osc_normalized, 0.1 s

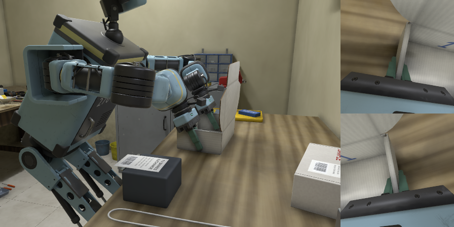R 495 -116 24, 48 -7 -87, -15 -99 0, 10. L 530 116 30, 48 -6 -87, -14 -99 -1, 9. Base. Camera 617 -1002 353, -24 94 -24, 97 25 0

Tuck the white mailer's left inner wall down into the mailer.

[0.000, 0.000, 0.000, 0.000, 0.000, 0.000, 0.83, 0.000, 0.000, -0.025, 0.000, 0.000, 0.000, 0.98, 0.000, 0.000, 0.000]
